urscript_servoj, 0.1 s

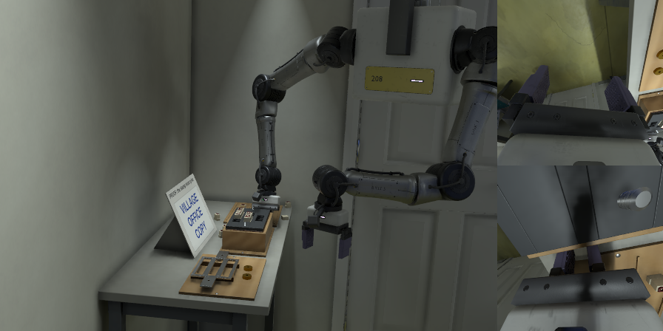R joints -39 64 -39 90 -13 -10 59, 55 -481 11, 23 11 -97, 43 -90 0, 23. L joints 21 -1 -42 80 14 -96 41, 449 -2 138, 0 0 -100, 0 -100 0, 94. Torso joints 596. Base. Camera 1644 666 612, -78 -60 -19, -62 79 3
servoj([-0.6838, 1.1235, -0.6856, 1.5789, -0.2351, -0.1739, 1.0212]) # right
rq_move(193) # right
servoj([0.3751, -0.0117, -0.7300, 1.3894, 0.2400, -1.6789, 0.7235]) # left
rq_move(0) # left
set_torso([0.596])
set_base([0.000, 0.000, 0.0000])

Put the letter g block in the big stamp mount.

servoj([-0.7129, 1.1417, -0.6628, 1.6091, -0.2367, -0.1839, 1.0293]) # right
rq_move(255) # right
set_base([0.000, 0.000, 0.0004])
